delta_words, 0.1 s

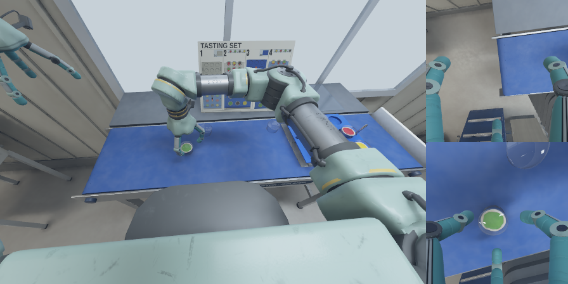R -99 445 316, 1 100 -1, 69 -1 -72, 78, tips 0 -47 146, 40 23 146, -41 24 147. L -493 237 382, 0 100 0, 88 0 47, 142, tips 0 82 147, 71 -41 147, -71 -41 147. Base. Camera 507, 0 81 58, 100 0 0

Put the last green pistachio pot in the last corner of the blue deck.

R left 7 down 8 tipaway 0 open 1t500500500i500500500m500500500 L right 1 up 1 tipaway 0 B500500500
